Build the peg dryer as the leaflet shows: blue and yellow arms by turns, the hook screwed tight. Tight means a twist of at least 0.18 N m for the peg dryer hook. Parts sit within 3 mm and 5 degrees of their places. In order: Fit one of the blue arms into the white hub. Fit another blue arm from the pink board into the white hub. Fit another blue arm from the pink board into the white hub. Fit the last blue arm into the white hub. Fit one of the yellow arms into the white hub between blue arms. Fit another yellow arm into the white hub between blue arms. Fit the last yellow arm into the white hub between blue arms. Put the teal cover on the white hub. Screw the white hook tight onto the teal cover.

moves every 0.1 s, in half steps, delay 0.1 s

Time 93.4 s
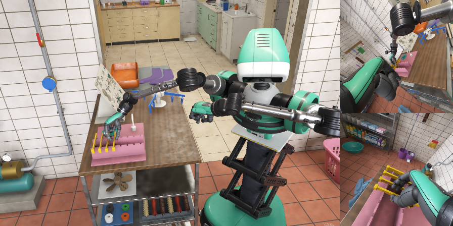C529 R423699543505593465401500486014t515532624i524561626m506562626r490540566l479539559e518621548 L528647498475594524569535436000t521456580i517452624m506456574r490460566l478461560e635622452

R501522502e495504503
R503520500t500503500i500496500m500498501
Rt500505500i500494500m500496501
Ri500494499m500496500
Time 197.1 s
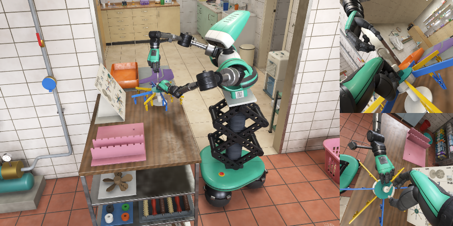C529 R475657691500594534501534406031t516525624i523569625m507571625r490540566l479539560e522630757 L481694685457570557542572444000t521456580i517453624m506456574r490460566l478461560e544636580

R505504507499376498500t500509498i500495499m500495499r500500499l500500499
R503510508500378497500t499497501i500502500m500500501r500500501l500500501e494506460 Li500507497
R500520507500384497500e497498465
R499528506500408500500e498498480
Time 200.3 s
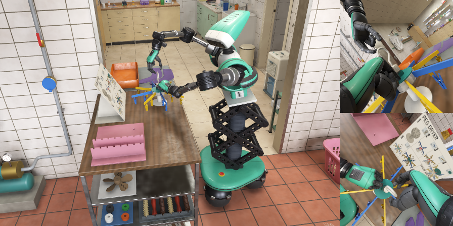C529 R474658690526594522428535439034t515522624i523572625m506572625r490540566l478539560e526622761 L481694685456570557542571444000t521456580i517452625m506456574r490460566l478461560e544636580

R507494500497374500500
R507500503500374500500t500502500 Li499504498
R507502503500376500500t501508499i500497500m500497499r500500499l501500499
R506502505499376498500t500502500i500499500m500498500e486516463
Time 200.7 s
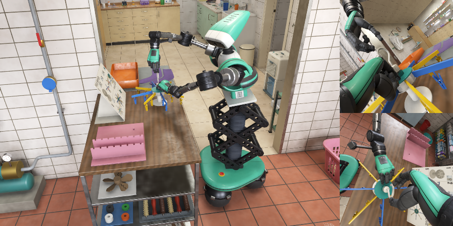C529 R475657691500594534500534406032t515524624i523571625m506571625r490540566l479539560e522628758 L481694685457570557542571444000t521456580i517452625m506456574r490460566l478461560e544636580

R505502507499374498500t500506499i500498500m500497500e492508461 Li500505497
R503508508500378500500t499497500m500500501 Li500506497
R501520509500384500500
R500530507502408499500e498504480 Li499504499
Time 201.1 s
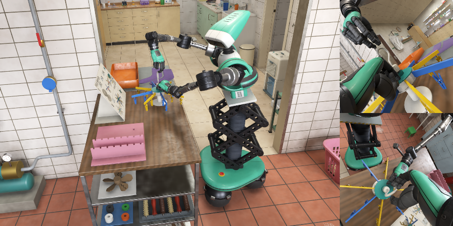C529 R475659692474594522571534438029t515526624i523569625m506569625r490540566l479539559e520631751 L481694685457570557542571444000t521456580i517451624m506456574r490460566l478461560e544635580

R498538504502442499500r500500501e500500493 Li500506498
R498536501502486499500
R499534498500526500500 Li500507497
R498518497500562500500
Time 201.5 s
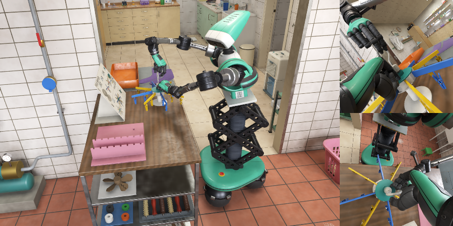C529 R475666692471594518580534451030t515524624i523569625m506569626r490540566l479539559e520632751 L481694685457570557542571444000t521456580i517451624m506456574r490460566l478461560e544636580

R498510494500592500500e506496533
R497504492500608500500e510492537
R495500493501616502500t501501500e508496539
R494502495500616500500e510494537 Li500507497e496498501
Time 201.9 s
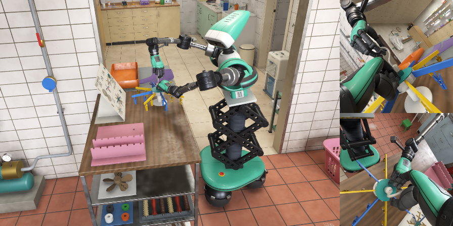C529 R475667691489594533530535411031t514523624i523569625m506569626r490540566l479539559e521632757 L481694685456570557542572444000t521456580i517452624m506456574r490460566l478461560e544636580

R491502494498616501500e513480535
R490498497500616503500t502502500m500500499
R492502499501616502500 Li500507498
R490500500501616502500t501501500
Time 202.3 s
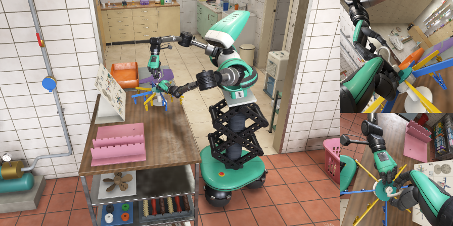C529 R474668691516594531456535417030t515524624i523569625m506570625r490540566l479539559e524628763 L481694685456570557542571444000t521456580i517452624m506456574r490460566l478461560e544635580

R488500501501616502500e515466504 Li501509497
R491500504500618503500e516460498 Li500507497
R492498506500618503500m500499500e515460490 Li500506497
R492500506500616500500e510468480 Li500505498
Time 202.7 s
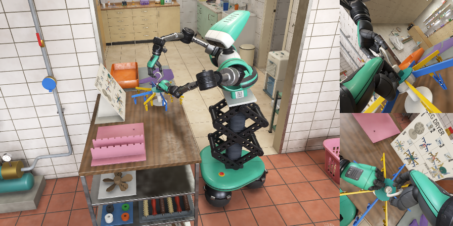C529 R474667690533594509409534475030t515524624i523569625m506570625r490540566l479539559e527620763 L481694685456570557542572444000t521456580i517454624m506456574r490460566l478461560e544635580

R493502507500616500500e507470473 Li500506497
R496500508501616502500m500499500e507472468
R499498508501616502500m500500501e505474462 Li500505498
R497500507502592499500 Li500506498
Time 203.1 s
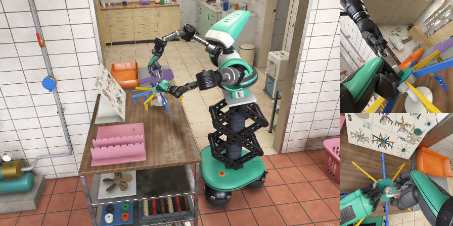C529 R473668691529594482419534548030t515524624i523569625m507569625r490540566l479539559e529615757 L480694685456570557542572444000t521456580i517454624m506456574r490460566l478461560e544635580

R498500504502550499500t499500500
Li500504498
hold
Rt501501500m500501500
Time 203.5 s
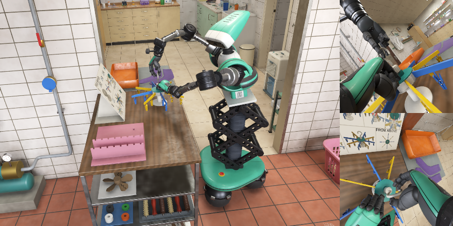C529 R472668691525594476432534565030t514524624i523569625m506569626r490540566l479539559e528614755 L481694685456570557542571444000t521456580i517452624m506456574r490460566l478461560e544635580

Li499504499
Li499503499
hold
Li500505498
R498500501 Li500507497
hold
Rt501501500 Li500507497
hold
R500498500500492500500t501499500i500502500m500503499
R499494498500458500500
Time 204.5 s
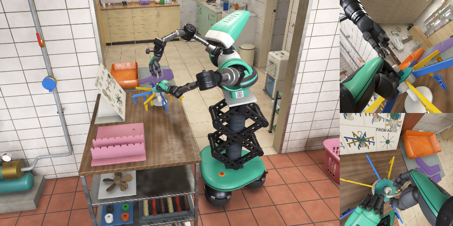C529 R473668691525594477432534564031t515524624i523569625m507569626r490540566l479539559e529614755 L481694685456570557542572444000t521456580i517452624m506456574r490460566l478461560e544635580

R498488494499418498500
R500478490499390498500t500499500e499514530 Li501507497
R503472490499380498500m500499500e500512527 L498508501i501508497
R504466492498376501500m500499501e497516524
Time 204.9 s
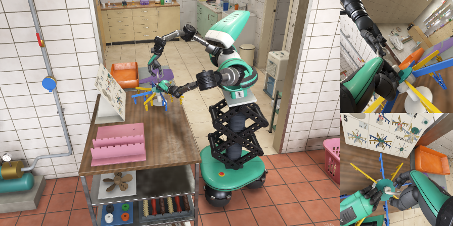C529 R473664690534594494407534516034t515523624i523571625m507572625r490540566l479539559e528617760 L480694685456570557542571444000t521456580i517453624m506456574r490460566l478461560e544635580

R505468494497374500500e493522517 Li501508497
R507474495499374498500e487530507 Li501508496
R508480497499376498500e486528498 L500510500i501507496
R507492500500376500500e483530490 Li501507497
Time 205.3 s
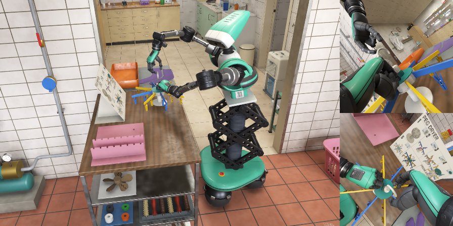C529 R474658690526594522428534439034t515523624i523571625m507571626r490540566l479539559e526622762 L480694685456570557542572444000t521456580i517454624m506456574r490460566l478461560e544635580

R507496500500374500500t500502500i500498500m500498500e484532484 Li501508497
R508502501499374498500t500504499i500499500m500498499r500500499
R507502503499374498500t500511498i500496499m500495498r500500498l500500499e485526469 Li502511495
R505502507499376498500t500501500i500501500m500499500r500500499l500500501 Li501508496
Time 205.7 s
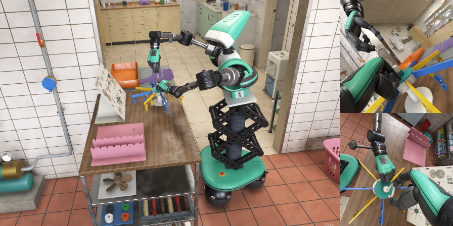C529 R475658691500594534501534406030t515525624i523570625m507570625r490540566l479539559e522628757 L480694685456570557542572444000t521456580i517454624m506456574r490460566l478461560e544635580

R503506508499376498500t500505499i500497500m500497499r500500499l500500499
R503516508500380497500t500495501i500501501m500502501r500500501l500500501e492512461
R500524507502392499500
R501532504500424500500
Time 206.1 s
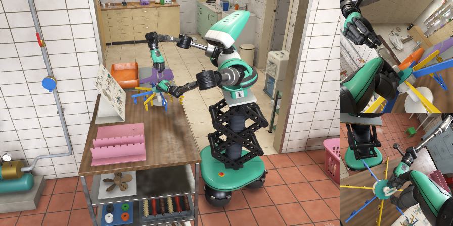C529 R475659692474594522571534438025t515528624i523568625m507568625r490540565l479539559e521630750 L480694685456570557542571444000t521456580i518454623m506456574r490460566l478461560e543634580

R500542503500462500500
R499536498500508500500
R498526497500544500500 Li502509496
R498514494500580500500e503498528 Li502510496
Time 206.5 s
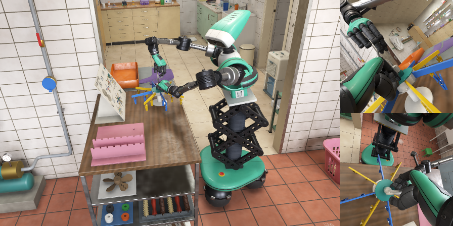C529 R475667692471594517580534451029t515525624i523569625m507569625r490540566l479539560e520635752 L480694685456570557542572444000t521456580i517454624m506456574r490460566l478461560e543634580

R498504494501602502500
R495500493501614502500 Li501511495
R494500495500616500500e512484538 Li501513494
R492500496500618500500 Li501512494
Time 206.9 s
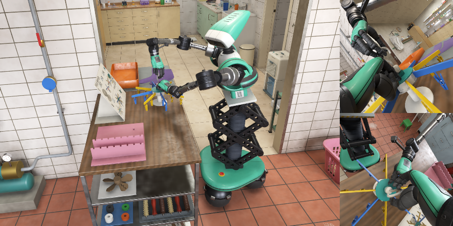C529 R475668691489594533530535411031t514524624i523569625m507570625r490540566l479539560e521632758 L480694685456570557542572444000t521456580i519455624m506456574r490460566l478461560e543635580

R492500496498618501500
R490500497500616503500e515476528 Li502510495e497502500
R490500500500616503500e517468520 Li503511495
R491500501501616502500m499499500e517464510 Li503512494
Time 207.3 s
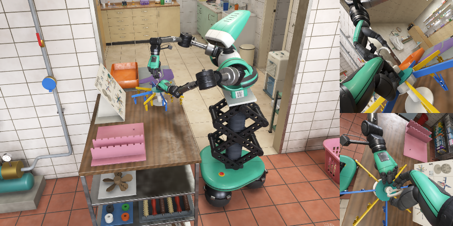C529 R474668691516594530456534417031t515524624i523569625m507570625r490540566l479539560e524627764 L480694685456570557542572444000t521456580i518456623m506456574r490460566l478461560e543635580

R491500501500616500500e515468504
R491498504500616500500e511466492 Li503511495
R492500506501616502500e511466485 Li503512494
R493502507501618502500e509468479
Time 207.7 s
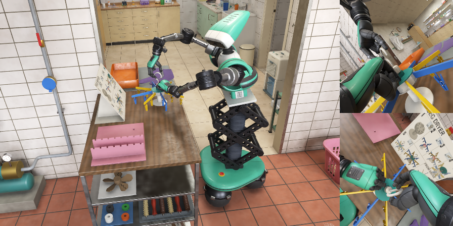C529 R474668690533594509410534474030t515524624i523569625m506569625r490540566l479539560e527621763 L480694686456570557542572444000t521456580i518456623m506456574r490460566l478461560e543635580

R495500506501616502500e508468470 Li503511495
R496500508501616502500
R499498508503602500500t500498500i500502500m500502500
R497494502502530499500m500503500 Li502509495
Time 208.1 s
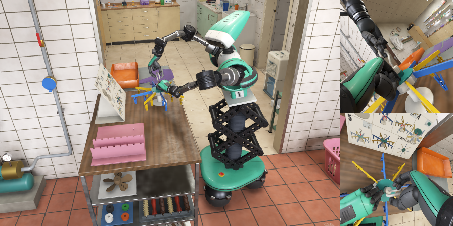C529 R473668691529594482419534548030t515524624i523569625m506569625r490540566l479539560e528616757 L480694685456570557542572444000t521456580i518456623m506456574r490460566l478461560e543635580

R498488497499446498500m500503500e500502510 Li502509496
R500480493499394498500 Li502508496
R503470490500380500500 Li502511495
R505466489500376500500e495520521 Li501510495
